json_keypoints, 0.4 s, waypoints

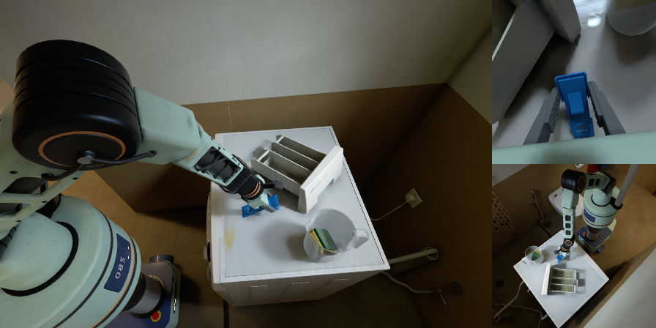R 630 130 47, 49 0 -87, 0 -100 0, 40. Camera 524 -199 733, 4 59 -81, 99 -10 -2
{"arm": {"points": [570.2, 129.7, 151.0, 629.6, 159.7, 46.6, 629.6, 99.6, 46.7]}}

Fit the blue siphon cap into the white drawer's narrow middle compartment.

{"arm": {"points": [575.1, 143.7, 208.1, 629.3, 168.3, 100.9, 635.3, 118.4, 104.3]}}
